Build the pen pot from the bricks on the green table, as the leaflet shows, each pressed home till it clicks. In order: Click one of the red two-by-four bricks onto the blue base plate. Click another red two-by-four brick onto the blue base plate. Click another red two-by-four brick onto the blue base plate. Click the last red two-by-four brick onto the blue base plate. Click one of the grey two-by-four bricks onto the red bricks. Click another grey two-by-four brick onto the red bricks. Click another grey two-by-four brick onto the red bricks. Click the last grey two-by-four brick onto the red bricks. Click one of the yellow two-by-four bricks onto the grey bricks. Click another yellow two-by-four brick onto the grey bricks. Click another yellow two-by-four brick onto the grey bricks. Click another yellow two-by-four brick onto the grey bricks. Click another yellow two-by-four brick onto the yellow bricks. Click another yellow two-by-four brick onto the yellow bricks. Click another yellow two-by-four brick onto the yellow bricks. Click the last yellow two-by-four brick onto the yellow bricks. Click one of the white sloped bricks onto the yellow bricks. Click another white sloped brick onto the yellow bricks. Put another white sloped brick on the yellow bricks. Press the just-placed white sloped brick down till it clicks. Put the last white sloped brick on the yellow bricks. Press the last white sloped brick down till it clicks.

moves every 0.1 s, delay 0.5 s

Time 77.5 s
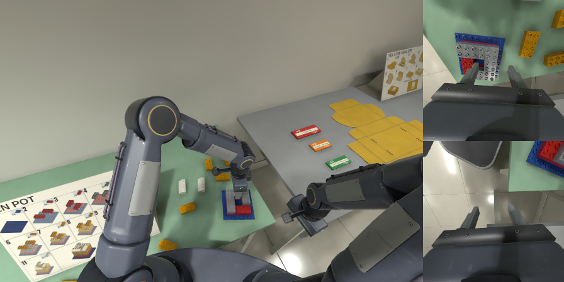C548 R573670301500600500460500592067e572538273 L523673345502600501492499600066e465564323

L472504557500483501500
L473510553500484500500
L477516545501487500500
L486517528501492500500
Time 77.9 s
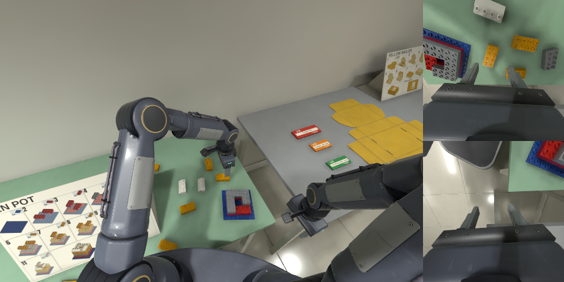C548 R573670301500600500460500592067e573538273 L511673370501600500467500594066e460572329

L493516513501496500500
L498509504
hold
L500500499
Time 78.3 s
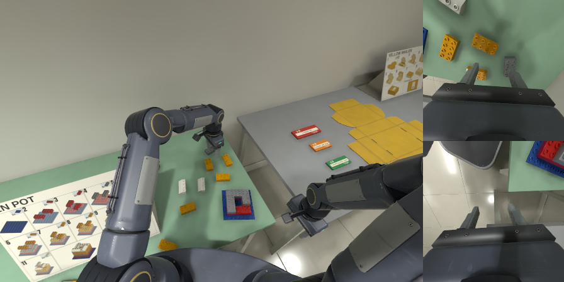C548 R573670301500600500460500592067e573538273 L499677395500600499444501583066e460587336

hold
hold
hold
hold
